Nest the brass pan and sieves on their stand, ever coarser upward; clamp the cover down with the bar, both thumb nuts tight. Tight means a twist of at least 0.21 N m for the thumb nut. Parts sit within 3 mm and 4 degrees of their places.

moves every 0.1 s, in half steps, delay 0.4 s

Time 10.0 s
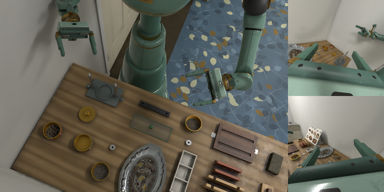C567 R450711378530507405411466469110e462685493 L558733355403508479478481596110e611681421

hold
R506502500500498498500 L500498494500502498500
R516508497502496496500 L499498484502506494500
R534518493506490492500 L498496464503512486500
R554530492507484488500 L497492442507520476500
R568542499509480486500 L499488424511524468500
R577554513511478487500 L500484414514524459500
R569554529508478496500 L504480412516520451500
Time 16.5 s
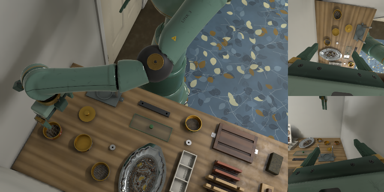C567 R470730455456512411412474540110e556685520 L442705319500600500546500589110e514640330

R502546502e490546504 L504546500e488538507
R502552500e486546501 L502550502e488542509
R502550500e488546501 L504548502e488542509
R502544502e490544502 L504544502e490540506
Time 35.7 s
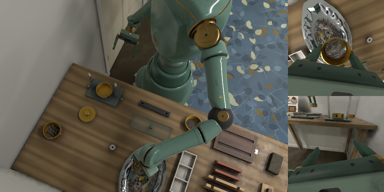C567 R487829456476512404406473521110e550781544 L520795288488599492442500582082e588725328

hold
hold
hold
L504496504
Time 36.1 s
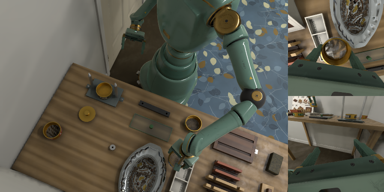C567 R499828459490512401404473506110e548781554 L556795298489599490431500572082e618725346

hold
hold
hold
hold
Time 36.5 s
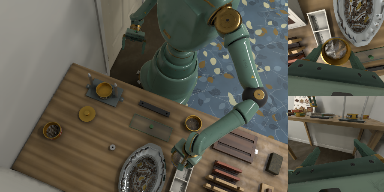C567 R499829458491512401404474506110e548781555 L557795298490599490430500572082e619725348

L494494510
L485490519500502500500
L467484533500506500500
L452478550500508500500
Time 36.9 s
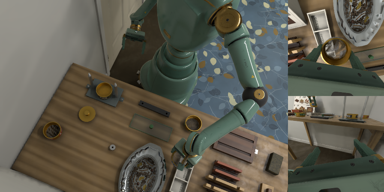C567 R499829459491512401404474506110e548781555 L557795298490599490430500572082e619725348

L439472563500508500500
L431468571500510500500
L427468575500510500500
L425466575500510500500
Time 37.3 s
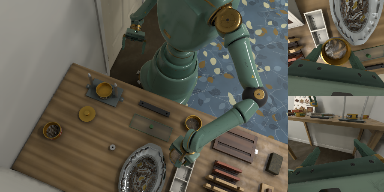C567 R499829459491512401404474506110e548781555 L554793301489599490432500573082e619725347

L425466575502510500500
L427468575502512500500
L427468577500512500500
L425466575500510500500
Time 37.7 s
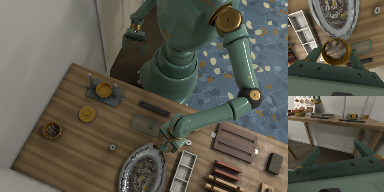C567 R499829459491512401404474506110e548781555 L539787315489599490437501577082e613725346

L425466575500510500500
L425466575500512500500
L427466575500512502500
L427466575500510502500
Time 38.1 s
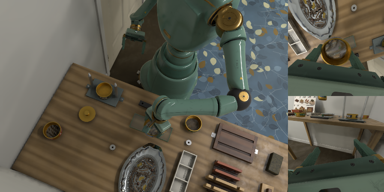C567 R499829459491512401404474506110e548781555 L523781331489599492443500582082e601726345

L427466575500510500500
L425466575500510500500
L425466575500510502500
L427470575500512502500
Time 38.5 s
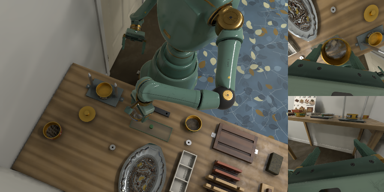C567 R499829459491512401404474506110e548781555 L506774346488599493450500587082e586724346

L427478577500512500500
L425488577500510500500
L427514573500510502500
L433538567500510502500
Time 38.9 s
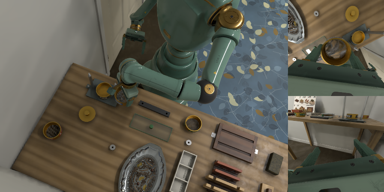C567 R499829459491512401404474506110e548781555 L490767362487599494456500590082e568721350

L450568552500508502500
L466590538
L483604521500502502500
L492606508
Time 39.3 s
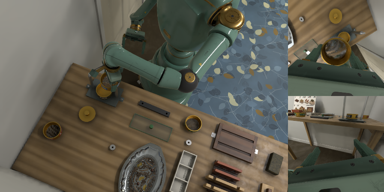C567 R499829459491512401404474506110e548781555 L473765377488599495464500593082e550719361

L500598502
L502582500
L504558498
L506536500
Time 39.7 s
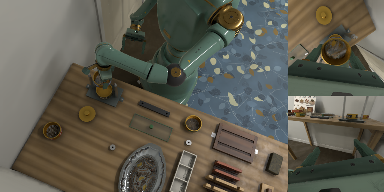C567 R499829459491512401404474506110e548781555 L465783386487599495467500595082e542728370

L504516500
hold
hold
hold
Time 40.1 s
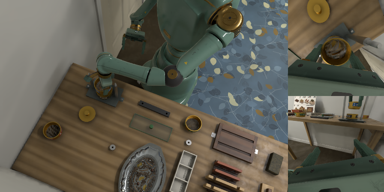C567 R499829459491512401404474506110e548781555 L464800386487599496467500595082e542738373

hold
hold
L504500500
hold
L504498502
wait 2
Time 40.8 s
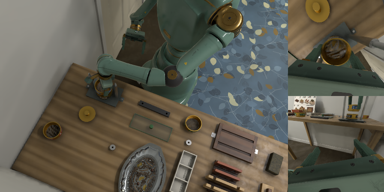C567 R499829459491512401404474506110e548781555 L464802386487599495467500595082e542739374

L504506500
L504514500
L504518500
L502518502
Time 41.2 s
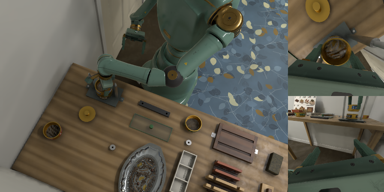C567 R499829459491512401404474506110e548781555 L465803386487599495467500595082e543739374

L502516502
L502512502
hold
hold
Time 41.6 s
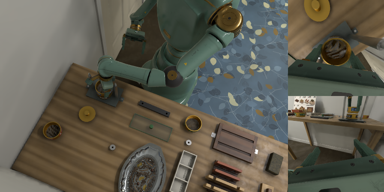C567 R499829459491512401404474506110e548781555 L465806386487599495467500595082e543740374

hold
L504500500500500500516
hold
hold
hold
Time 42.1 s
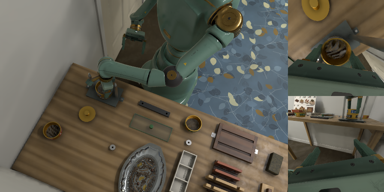C567 R499829459491512401404474506110e548781555 L465808386487599496468500595082e543742375

L502492502
L502480502
L506460500
L512438497
L534434491
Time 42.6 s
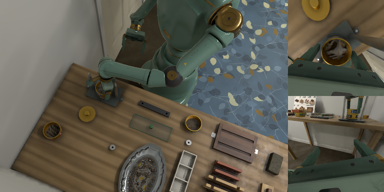C567 R499829459491512401404474506110e548781555 L465808386487599496468500595098e543742375

L563448479
L589472468500498498500
L600492464
L602506463500498498512
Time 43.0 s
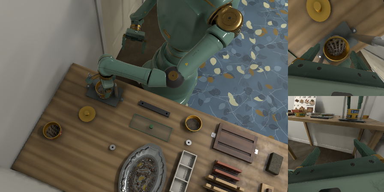C567 R499829459491512401404474506110e548781555 L466800385486599495468500595098e544738372

L603510465
L603510465502498500500
L604510463
L604510463500498498500
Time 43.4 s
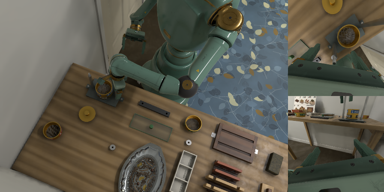C567 R499829459491512401404474506110e548781555 L482793380486599495467500594098e558735359

L602510463500498498500
L602510463
L602510463500498498500
L602508463
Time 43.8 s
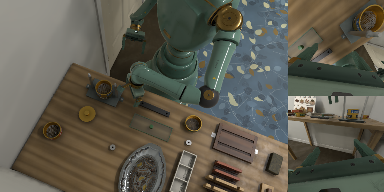C567 R499829459491512401404474506110e548781555 L503795372486599495466500594110e579735350

L603508465502498500500
L603508465502498500500
L600510464
L600508464500498498500
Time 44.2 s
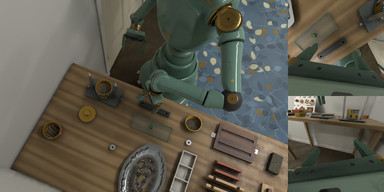C567 R499829459491512401404474506110e548781555 L524797364486599494465500594110e601732346

L600508464500496498500
L600508464
L603508465500498500500
L597512468
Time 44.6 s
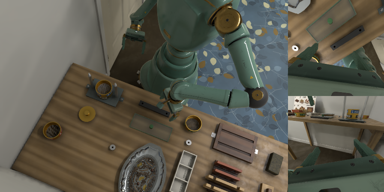C567 R499829459491512401404474506110e548781555 L546798357487599495464500593110e623725349

L585518470500498500500
L559524479
L530528491
L508522500
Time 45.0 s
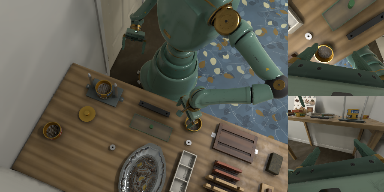C567 R499829459491512401404474506110e548781555 L567800349487599495462500593110e640714356

hold
L502502502
hold
hold
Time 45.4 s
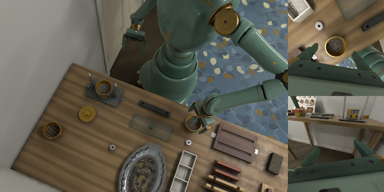C567 R499829459491512401404474506110e548781555 L580805345487599495461500592110e645708359

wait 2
L500500500
hold
L500500502
hold
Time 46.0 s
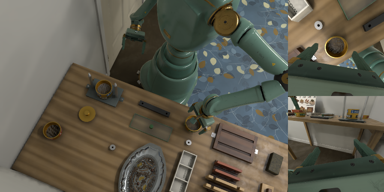C567 R499829459491512401404474506110e548781555 L580806345487599495461500592110e645709359

hold
L502508502
L500520504
L500538504
L500550504
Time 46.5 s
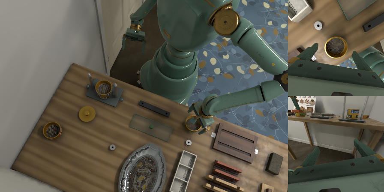C567 R499829459491512401404474506110e548781555 L580806345487599495461500592110e645709359

L502542504
L502526502
L502512502
L502504502
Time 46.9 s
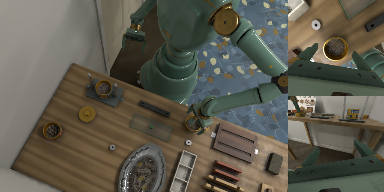C567 R499829459491512401404474506110e548781555 L579812345488599495461500592110e643711358

hold
L502500502498500500460
L502500500500500500460
L502500500500498500460
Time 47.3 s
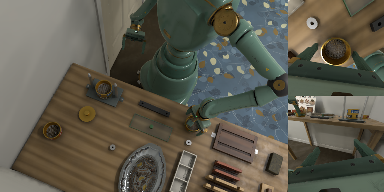C567 R499829459491512401404474506110e548781555 L579817345487599495461500592110e641715356

L500500500500498500490
L500500502500500500490
L500500502500500502490
hold
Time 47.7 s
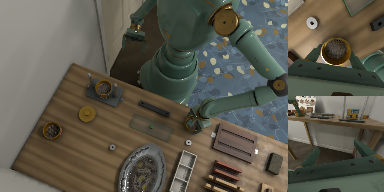C567 R499829459491512401404474506110e548781555 L580817345488599495461500592083e641715356

L502500502500500500500
hold
hold
hold
L502490502
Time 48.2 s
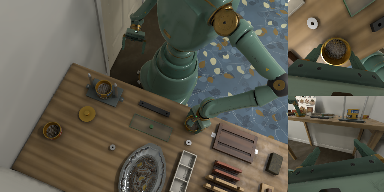C567 R499829459491512401404474506110e548781555 L579817345487599494461500592083e641715356

L500476502
L492454504
L476438511500502500500
L449438520
L423446531
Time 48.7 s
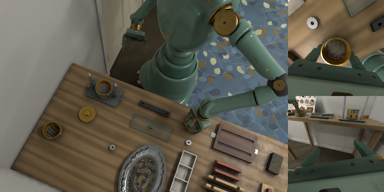C567 R499829459491512401404474506110e548781555 L579817345487599494461500592083e641714356

L409454536500502500500
L406456536
L406458536500502500500e424546467
L406458536e414538468
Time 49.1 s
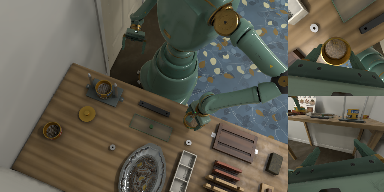C567 R499829459491512401404474506110e548781555 L574806347487599494461500592083e642712357

L406456536500502502500
L406456538500504502500
L406458538
L406458536500502500500
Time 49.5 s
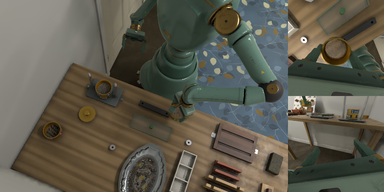C567 R499829459491512401404474506110e548781555 L554796354487599495462500593083e630721351

L406458536500502500500
L406456536
L408456536
L408456536500502502500
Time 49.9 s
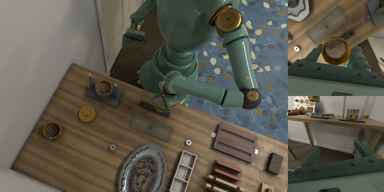C567 R499829459491512401404474506110e548781555 L533787362487599495464500593083e611726346

L408458536
L408458538498502500500
L408458538498502500500
L406458536500502502500
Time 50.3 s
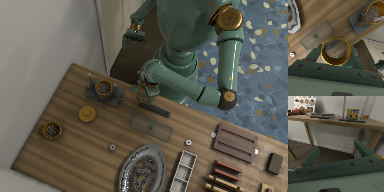C567 R499829459491512401404474506110e548781555 L513779369487599495465500593083e588727346

L404468536500502502500
L404486536
L413520534498502502500
L427554529500502504500
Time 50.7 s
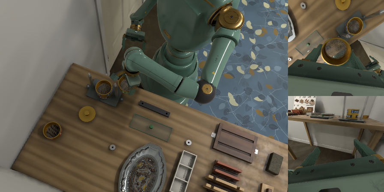C567 R499829459491512401404474506110e548781555 L493770376488599495466500594083e566722351

L453584520
L474598509
L492596502
L500582500
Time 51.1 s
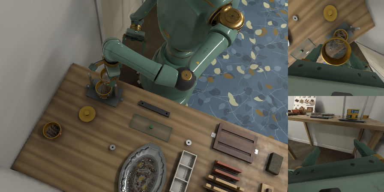C567 R499829459491512401404474506110e548781555 L472768384488599495467500594083e548719363

L504558500
L504536500
L504516500
hold
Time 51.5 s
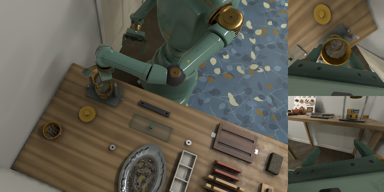C567 R499829459491512401404474506110e548781555 L465786386487599496468500595083e542730370

hold
hold
hold
hold
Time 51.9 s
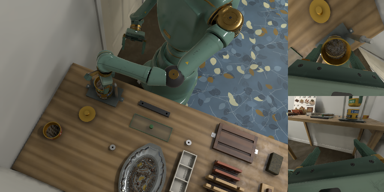C567 R499829459491512401404474506110e548781555 L465795386487599496468500595083e543735371

L504498502
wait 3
L502506500
L500514498
L500518500
L502518500
L504516500
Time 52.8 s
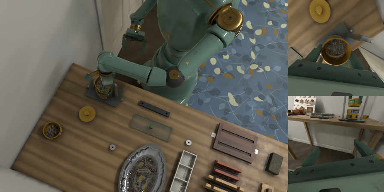C567 R499829459491512401404474506110e548781555 L465795386486599496468500595083e543735371

L504512502
L502506502
hold
hold
